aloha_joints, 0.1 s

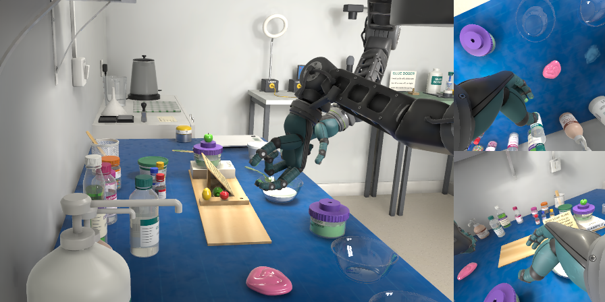R joints -47 52 -32 128 -67 -34 154, 237 -152 142, 35 68 -65, 88 -47 -2, 59, tips 15 10 124, 24 83 126, 6 84 125, -10 40 66. L joints 16 20 -68 114 -9 -98 -96, 391 62 174, 89 27 -37, 35 10 93, 33, tips 16 -23 124, 23 -71 125, 6 -72 125, -10 -41 65. Torso joints 495. Base. Camera 584 889 433, -15 -96 -25, -99 14 3
[0.287, 0.357, -1.191, 1.984, -0.151, -1.716, -1.681, 0.34, 0.016, -0.023, 0.124, 0.023, -0.071, 0.125, 0.006, -0.072, 0.125, -0.010, -0.041, 0.065, -0.814, 0.900, -0.556, 2.241, -1.161, -0.587, 2.687, 0.61, 0.015, 0.010, 0.124, 0.024, 0.083, 0.126, 0.006, 0.084, 0.125, -0.010, 0.040, 0.066, 0.495, 0.000, 0.000, 0.000]

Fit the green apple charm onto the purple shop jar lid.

[0.266, 0.249, -1.054, 1.913, -0.083, -1.728, -1.541, 0.40, 0.015, -0.020, 0.125, 0.024, -0.073, 0.125, 0.006, -0.074, 0.125, -0.010, -0.040, 0.066, -0.813, 0.900, -0.556, 2.241, -1.160, -0.586, 2.687, 0.61, 0.015, 0.010, 0.124, 0.024, 0.084, 0.125, 0.006, 0.084, 0.125, -0.010, 0.041, 0.065, 0.495, 0.000, 0.000, 0.000]
